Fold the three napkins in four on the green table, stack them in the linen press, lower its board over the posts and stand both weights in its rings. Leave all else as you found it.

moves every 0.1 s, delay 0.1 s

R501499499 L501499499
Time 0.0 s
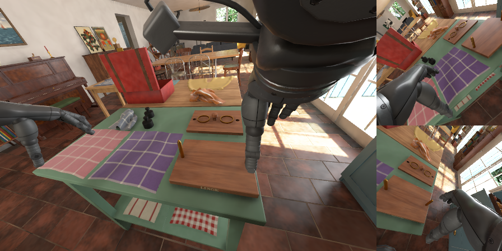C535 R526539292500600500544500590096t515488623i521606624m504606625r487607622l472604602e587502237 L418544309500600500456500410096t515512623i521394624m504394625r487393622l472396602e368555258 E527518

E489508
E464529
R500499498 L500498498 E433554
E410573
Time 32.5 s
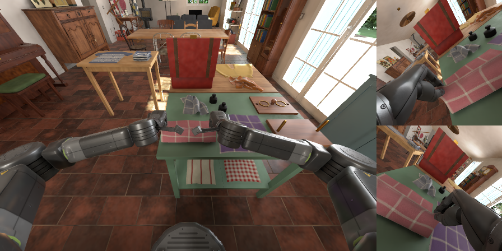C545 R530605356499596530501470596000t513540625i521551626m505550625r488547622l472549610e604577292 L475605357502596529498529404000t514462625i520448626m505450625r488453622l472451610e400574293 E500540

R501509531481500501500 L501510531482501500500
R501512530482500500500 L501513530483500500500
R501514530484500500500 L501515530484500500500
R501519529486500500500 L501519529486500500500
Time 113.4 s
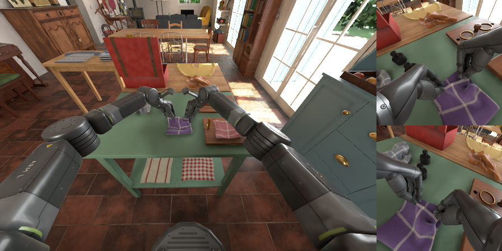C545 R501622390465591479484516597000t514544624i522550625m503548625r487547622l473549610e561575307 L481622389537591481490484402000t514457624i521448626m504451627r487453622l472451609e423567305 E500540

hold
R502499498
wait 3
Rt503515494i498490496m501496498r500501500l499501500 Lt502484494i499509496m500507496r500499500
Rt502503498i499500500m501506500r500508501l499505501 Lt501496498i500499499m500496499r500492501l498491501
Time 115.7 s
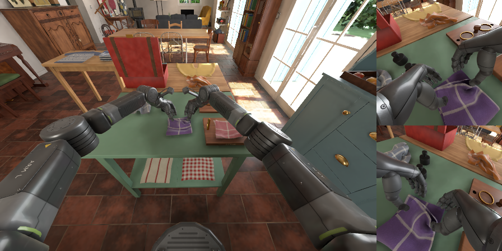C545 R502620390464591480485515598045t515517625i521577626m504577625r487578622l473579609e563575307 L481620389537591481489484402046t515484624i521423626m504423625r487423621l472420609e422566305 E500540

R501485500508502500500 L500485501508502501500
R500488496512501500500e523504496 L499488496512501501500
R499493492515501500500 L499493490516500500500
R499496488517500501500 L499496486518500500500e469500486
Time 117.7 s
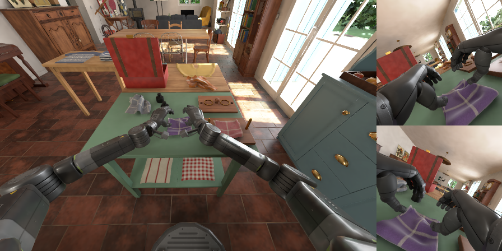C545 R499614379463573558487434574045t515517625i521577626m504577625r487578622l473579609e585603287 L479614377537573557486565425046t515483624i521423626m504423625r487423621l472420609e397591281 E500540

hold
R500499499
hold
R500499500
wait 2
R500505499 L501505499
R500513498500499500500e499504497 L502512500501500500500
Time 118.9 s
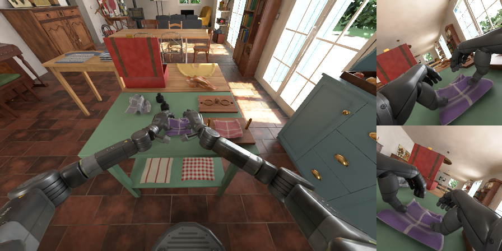C545 R499622379463573557486435574045t515517625i521577626m504577625r487578622l473579609e584606285 L480621377537573558486566426046t515483624i521423626m504423625r487423621l472420609e399596279 E500540

hold
R500500498
R501500494 L500500494
R501500487 L500500487
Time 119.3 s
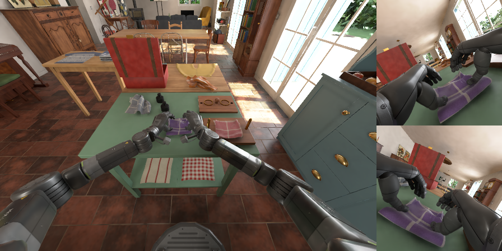C545 R499623378463573557486435574044t515518624i521577626m504577625r487578622l473579609e584607284 L480623376537573558486566426044t515482624i521423626m504423625r487423621l472420609e400598278 E500540

R501500476 L500500477t500503501
R500499465 L500499468
R500499459t499497500e513511481 L500499461e486503480
R500499457e513510481 L500500459t499505500e485502479
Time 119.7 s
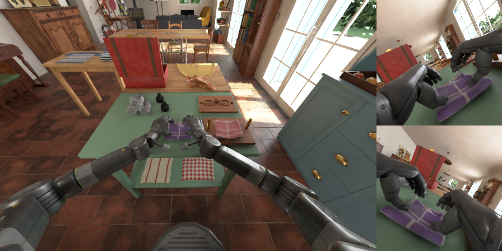C545 R499623368463573557486435574043t515519624i521577626m504577625r487578622l473579609e586610280 L479623367537573558487566426043t515481625i521423626m504423625r487423621l472420609e397599274 E500540

R500499458t499496500e511510480 L500500459e487503479
R500500458e510510479 L500501459t499505500e488503478
R500500459e509509480 L500500461e488502479
R500499462e507508481 L500500464t499506500e490501481
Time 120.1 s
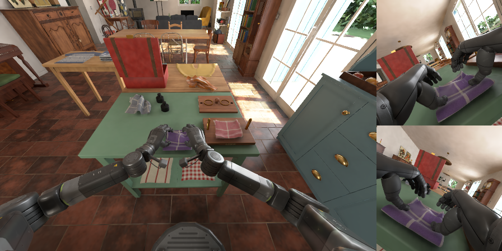C545 R499623350463573558486434574044t515518624i521577626m504577625r487578622l473579609e591614272 L479623350537573558487566426044t515481624i521423626m504423625r487423621l472420609e391600265 E500540

R500499472e505506485 L500501472e493501485
R500500482e503504490 L500501481500500500500e495501490
R500500491t500497500e502502496 L500501491t500506501
L500500497
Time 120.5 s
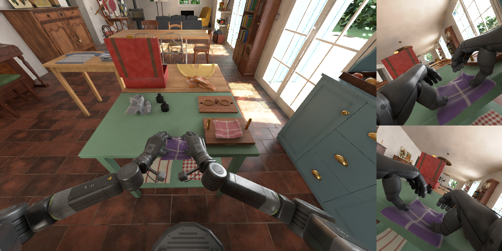C545 R499623340463573558486434574045t515517624i521577626m504577625r487578622l473579609e593617266 L479623340537572559487566426044t515482624i521423626m504423625r487423621l472420609e388601259 E500540

R500497500 L500497500
R500493500 L501494500t499507500
R500485499 L501486499
R500478497t500501500 L500479497
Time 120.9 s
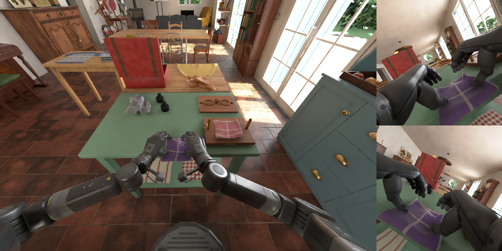C545 R499621339463573557486435574048t515514624i521577626m504577625r487578622l473579609e593617266 L479621340537573558487566426049t515487625i521423626m504423625r487423621l472420609e387600259 E500540

R500476492503500501500t500502500 L500476492503500500500t500497500
R501481486506500500500t500503500 L501481486506500500500t501495500
R501492477512500500500e505508482 L501492477511500500500e497507481
R501502469516500500500t500501500e505513468 L500502469516500500500e498514470
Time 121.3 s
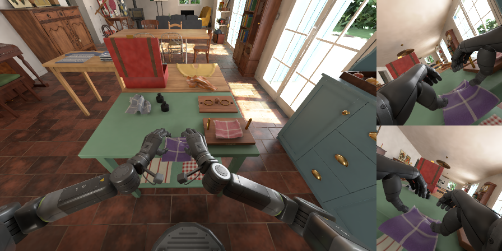C545 R499612334463568564486428568045t515516624i521577626m504577625r487578622l473579609e594617264 L479613334537567564487572432047t515485625i521423626m504423625r487423621l472420609e385599256 E500540

R501509465518500500500e505516459 L500509465519500500500e500517464
R501513467519500501500e503514459 L501513467519500500500t500499500
R500521476518500501500e502510466 L502521476517500500500
R500529485516500500500e499507476 L502529485516500500500
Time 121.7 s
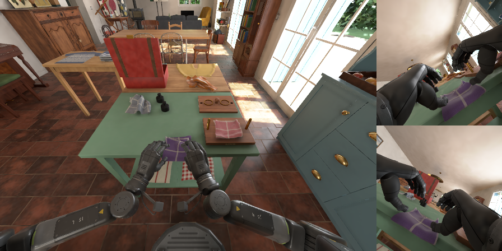C545 R499616323463551578487414550045t515517624i521577626m504577625r487578622l473579609e596622252 L479616324536551578487586450046t515484625i521423626m504423625r487423621l472420609e385604245 E500540

R500533494513500500500e497504488 L501533494514500500500
R499532501511500500500 L501532500511501500500
R500524509508500500500 L501524509507501500500
R500515514504499500500 L501515515504500501500
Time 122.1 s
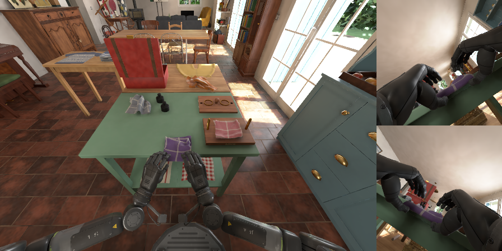C545 R499629321463536585487407534045t515517624i521577626m504577625r487578622l473579609e594624246 L479629321537536586487593466046t515483625i521423626m504423625r487423621l472420609e390610241 E500540

R500504517502500500500 L500504517
R500496514 L500496514
R501489509500500500500 L500488508500500500500
R501486503 L501486502
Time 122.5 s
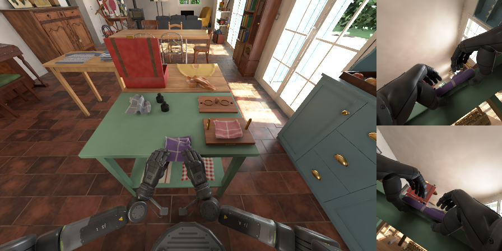C545 R499630327463534586487406531045t515517624i521577626m504577625r487578622l473579609e592624249 L479630327536534587487594469046t515483625i521423626m504423625r487423621l472420609e392612243 E500540

R501487500 L500487500
R501490499 L500490500
hold
R500498500
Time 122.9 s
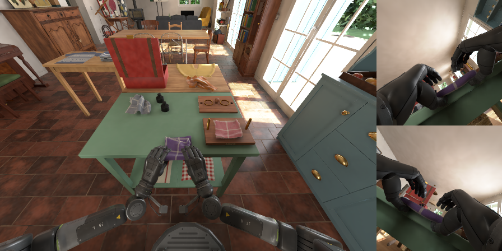C545 R499625327462534586487406531045t515517624i521577626m504577625r487578622l473579609e593624250 L479625328536534587487594469046t515483625i521423626m504423625r487423621l472420609e391611244 E500540

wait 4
R500500501 L501500501
hold
hold
hold
R501500500t500505500i500494500m500495500r500495500l500495500 L500500500t500495500i500506500m500505500r500505500l500505500
hold
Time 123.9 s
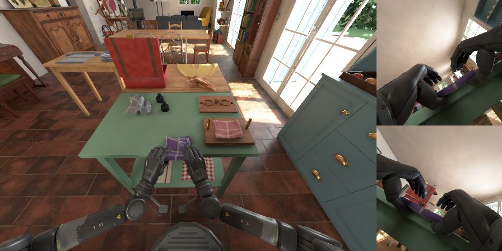C545 R499625328462534586487406531045t515517624i521577626m504577625r487577622l473579609e593624250 L479626328536534587487594469045t515483625i521423626m504423625r487423621l472421609e391611244 E500540

R501501499i500494500m500495500r500495500l500495500 L500501499t500495500i500506500m500505500r500505500l500505500
Rt500504500i500494500m500495500r500495500l500495500 L500501499t500496500i500506500m500505500r500505500l501505500
R501501499t500504500i500494500m500495500r500495500l500495500 L500501499t500496500i500506500m500505500r500505500l501505500
R501501499i500494500m500495500r500495500l500495500 L500501499t500495500i500506500m500505500r500505500l500505500
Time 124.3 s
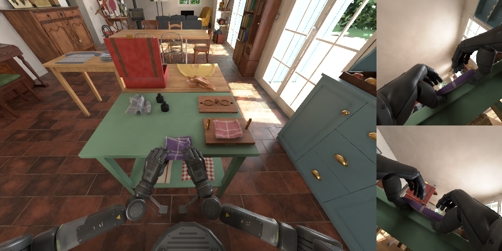C545 R499626327462534586487406531032t515522624i521568626m504570625r488571622l472572609e593624249 L479626328536534587487594469032t515478625i521431626m504430625r487430622l472428609e391611244 E500540

R501502499t500504500i500494500m500495500r500495500l500495500 L501501499t500495500i500506500m500505500r500505500l500505500
Rt500504500i500494500m500495500r500495500l500495500 L501501499t500495500i500506500m500505500r500505500l500505500
R500501499t500504500i500494500m500495500r500495500l500495500 L500501499t500495500i500506500m500505500r500505500l500505500
R500501499t500504500i500494500m500495500r500495500l500495500 L500501499t500495500i500507500m500505500r500505500l500505500
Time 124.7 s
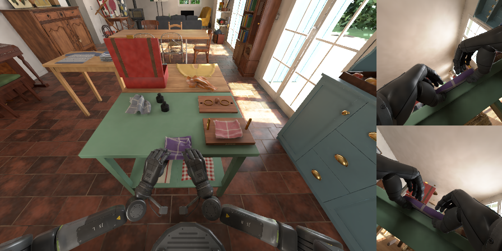C545 R499626327462534586487406531022t515526624i521562626m504565625r488565622l472567609e594624249 L479627327536534587487594469021t515473625i521438626m504436625r487435622l472433609e391611243 E500540

R500501499t500505500i500494500m500495500r500495500l500495500 L500501499t500495500i500507500m500505500r500505500l500505500
R501501499t500505500i500493500m500495500r500495500l500495500 Lt500495500i500507500m500505500r500505500l500505500
R501501499t500505500i500493499m500495500r500495500l500495500 L500501499t500495500i500507499m500505500r500505500l500505500
R501502499t500505500i500493499m500494500r500495500l500495500 L500502499t500494500i500508498m500505500r500505500l500505500
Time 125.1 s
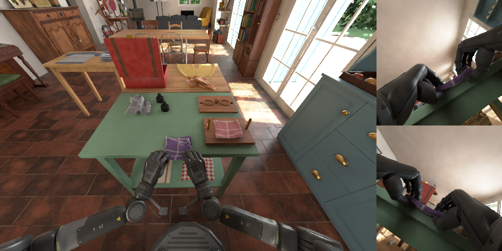C545 R499627326462534586487406531009t515532624i521554626m504558626r488558622l472560609e594624249 L479627327536534587487594469007t516466625i521446626m504442625r487442622l472440609e391611243 E500540

R501503500t500505500i500494498m500494500r500495500l500495500 L500503499t499494500m500505500r500505500l500505500
R501503500t500506500m500494500r500494500l500494500 L501503500t499493500m500505500r500505500l500505500
R500501500t500506500m500494500r500494500l500494500 Lt499497499m500506500r500505500l500505500
R500499500t500508499m501494499r500494500l501495500 L500499500i500503499m500506499r500505500l500506500
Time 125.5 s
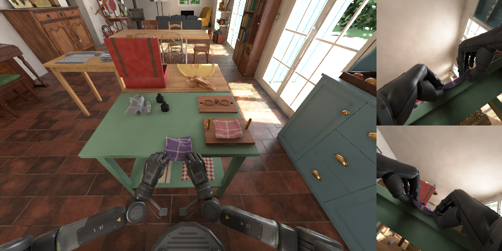C545 R499628326463534586487406531001t515534625i522550625m503552626r487553622l472554609e594624249 L479628326536534587487594469002t515465626i521449626m504446626r487447622l472445609e391611243 E500540

R500496502498500500500t500507498i499498499m501497498 L500495502498500500500t500490497i499504498m500502498r500504500
R501492504495500500500t501515495i499493498m501494497 L500492504496500500500t501483495i499507497m500502497
R501487507493500500500t502521493i498489496m500493496 L500486507493500500500t502477492i499511496m501504497l501501500
R500483508492500500500t502522492i498488495m500492496 L500483508491500500500t502476491i499513495
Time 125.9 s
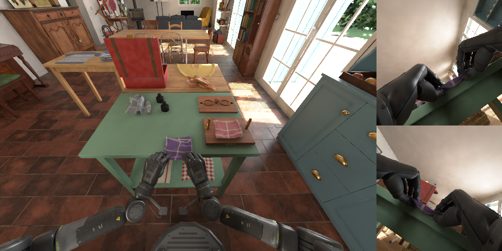C545 R499627327463537585487407534000t515536625i522551626m504551626r487547622l473549609e594624249 L479627327536536586487593466001t515464625i521448626m504448626r487452622l472451609e391611243 E500540

R500484508493501499500 L501484507492500500500t502477492
R500488506494500499500 L501489505495500500500
R501494503497500500500 L500493503497500500500
hold
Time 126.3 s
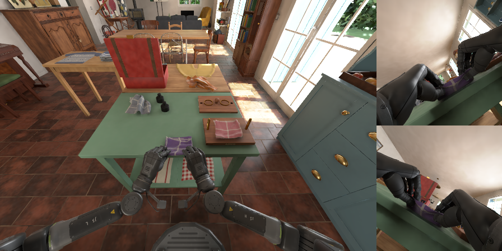C545 R499621330463545581486411543000t514536625i520551626m503551626r487547622l473549609e593624250 L479622329536545582487589457000t516462625i523448626m504447626r487453622l473451609e389609244 E500540

hold
R500499500
R500499501499500500500 L501499501
R501495505497500500500 L501495505498500500500
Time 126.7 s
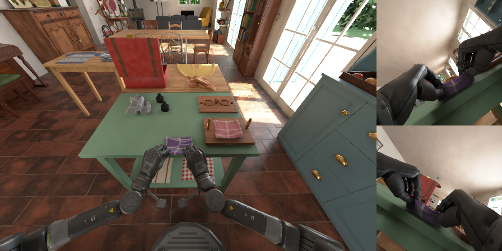C545 R499621330463546581486411544000t514536625i520551626m503551626r487547622l473549609e594624250 L479621330536546581487589456000t516462626i523448626m504447626r487453622l473451609e389608244 E500540

R501489510494500500500 L500489510494500500500
R501480518489500500500e499492524 L500480518489500500500
R500472526484500500500e499486538 L501473525484500500500e494481532
R500468530481500500500e498479548 L501467529482500500500e493472543
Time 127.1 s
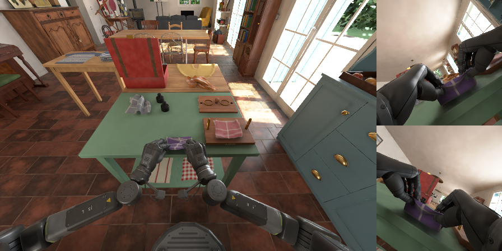C545 R499614337463557573487419557000t514536625i520551626m503551626r487547622l473549609e593621259 L479614336537557574487582444000t516462626i523448626m504447626r487453622l473451609e387605252 E500540

R501465532480500500500e496472553 L502464531481500500500
R502462532482500500500e496467552 L503462532481500500500
R504458533483500500500e496462549 L505458533483500500500
R507456533485500500500e497459545 L507455533485500500500
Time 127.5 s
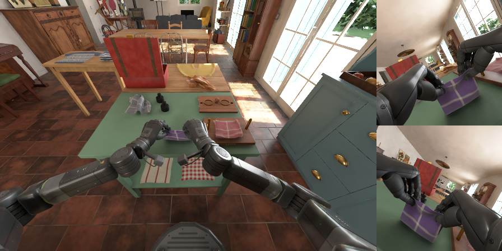C545 R500601348464573558487434574000t514536625i520551626m503551626r487547622l473549609e592611275 L479601347536572559487567426000t516462626i523448626m504447626r487453622l473451609e387594266 E500540

R510454533487500500500e498458539 L511454533486500500500
R517456532490500500500e504461528 L519456531489501500500
R526458530492499501500e510463519 L526457530493501500500
R534463528495500501500e517468510 L534461528496500500500
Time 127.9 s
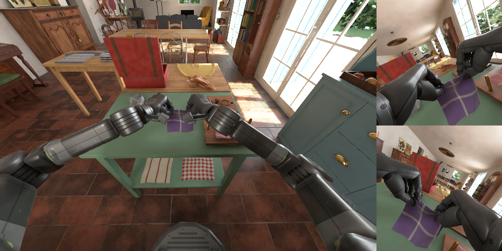C545 R505584361464582545486448584000t514536625i520551626m503551626r487547622l473549609e592595291 L485584361537581545486553416000t516462626i523448626m504447626r487453622l473451609e393579284 E500540

R539466527497500501500 L539465526497499500500
R543472523 L543472523
R548479519499500500500 L547479519499500499500
R552489514 L552488514
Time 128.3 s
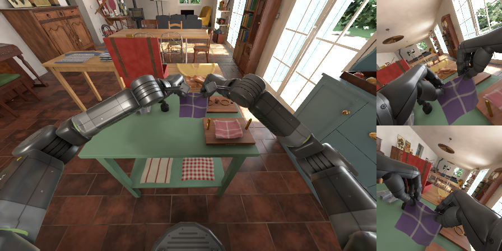C545 R521571372463583541487451586000t514536625i520551626m503551626r487547622l473549609e599582293 L501571371536583542487549414000t516462626i523448626m504447626r487453622l473451609e409570299 E500540

R555494511 L555494511500500500500e551492519
R557499509 L557498509e552491516
R557499509499500500500 L556498508500500500500e554492512
R554499508 L554499508e554493508
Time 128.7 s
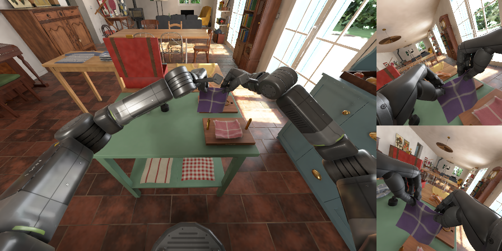C545 R547569377463584540487452587000t514536625i520551626m503551626r487547622l473549609e613577283 L527569377536584540486548413000t516462626i523448626m504447626r487453622l473451609e435566309 E500540

R550498508 L550498508e551492504
R537499505 L537499505e539493501
R524499503 L523499503500499499500e525491500
R510498501 L510498501e512492500
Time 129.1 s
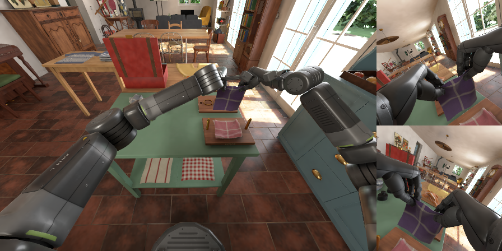C545 R564569380463584540487453587000t514536625i520551626m503551626r487547622l473549609e619575278 L544569380536584540487548413000t516462626i523448626m504447626r487453622l473451609e451562310 E500540

R502499500
hold
hold
hold
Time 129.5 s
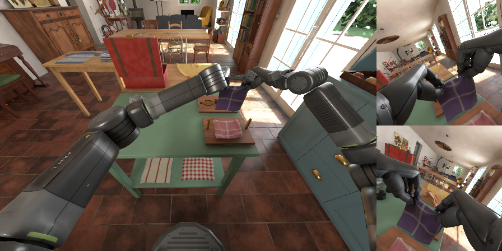C545 R565569381463584540486453587000t514536625i520551626m503551626r487547622l473549609e619575278 L545569380537584540487548413000t516462626i523448626m504447626r487453622l473451609e453561310 E500540

hold
R498499498 L498499498
R497498497 L497498498
hold
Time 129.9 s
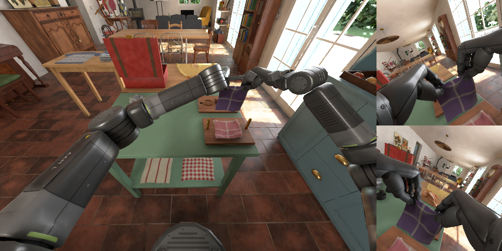C545 R565570380463584540487453587000t514536625i520551626m503551626r487547622l473549609e619575277 L545569380537584540487548413000t516462626i523448626m504447626r487453622l473451609e452561310 E500540

hold
hold
hold
R499506500 L499506499
